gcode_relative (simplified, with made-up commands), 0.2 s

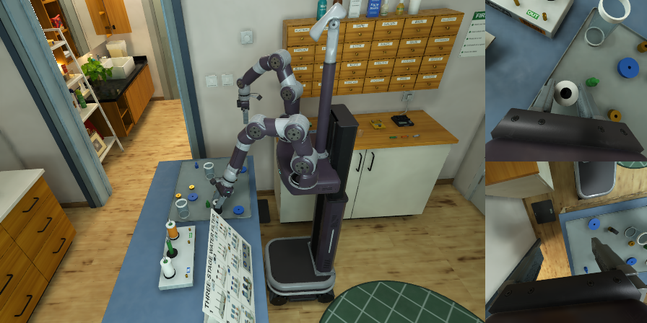R 300 -369 301, 0 0 -100, 0 100 0, 94. L 481 114 76, 49 20 -85, 37 -93 0, 42. Base. Camera 308 1186 1111, 2 -81 -59, -100 2 -6

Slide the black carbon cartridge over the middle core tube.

T2 G91 G1 X-0.4 Y-0.9 Z-0.9 A0.1 B0.1 C0.0 S35.1
